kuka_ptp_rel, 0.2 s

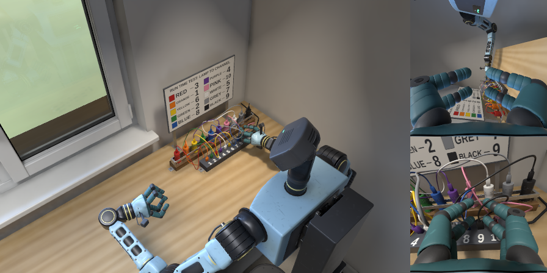R joints -9 38 -5 107 -7 -18 142, 581 -333 88, 98 4 -20, 1 -99 -14, 14, tips 19 -15 131, 19 15 131, -19 15 131, -19 -15 131. L joints 19 41 4 86 137 -111 -60, 396 256 255, -28 -96 0, -17 5 -98, 20, tips 19 18 109, 19 -18 109, -19 -18 110, -19 18 109. Torso joints 677. Base. Camera -265 617 1294, 55 -45 -70, -65 -76 -2

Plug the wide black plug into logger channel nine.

R: PTP_REL {A1 -5.52, A2 0.75, A3 3.52, A4 4.96, A5 0.35, A6 -0.61, A7 0.21}
R: GRIP(14.4)
L: PTP_REL {A1 -0.04, A2 0.01, A3 0.03, A4 0.05, A5 0.01, A6 0.01, A7 0.01}
